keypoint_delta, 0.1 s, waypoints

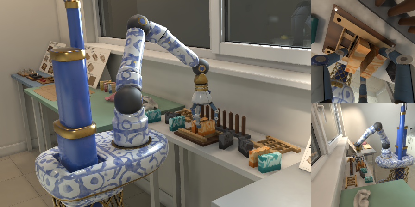R 184 552 1598, 1 100 -3, 56 -3 -83, 86, tips 0 -50 146, 44 25 147, -45 26 147. Base. Camera 627, -1 27 96, 100 5 0

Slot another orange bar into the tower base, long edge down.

R502501501504500488490501508t500491500i488502499m512501499 B501499501
